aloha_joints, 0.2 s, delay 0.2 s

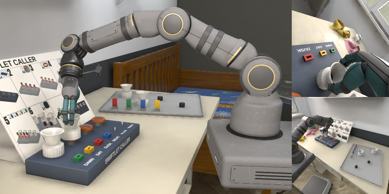R joints 11 54 1 56 36 81 -117, 573 3 115, 6 0 -100, -9 100 -1, 46, tips 12 9 104, 20 68 106, 5 69 105. Torso joints 531. Base. Camera 314 853 395, 5 -97 -24, -100 -6 1
[0.201, 0.944, 0.017, 0.976, 0.623, 1.408, -2.037, 0.58, 0.012, 0.009, 0.104, 0.020, 0.068, 0.106, 0.005, 0.069, 0.105, 0.531, 0.000, 0.000, 0.000]

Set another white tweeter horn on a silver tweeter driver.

[0.203, 0.955, 0.019, 0.985, 0.623, 1.392, -2.050, 0.39, 0.012, 0.018, 0.104, 0.020, 0.064, 0.106, 0.005, 0.064, 0.105, 0.531, 0.000, 0.000, 0.000]
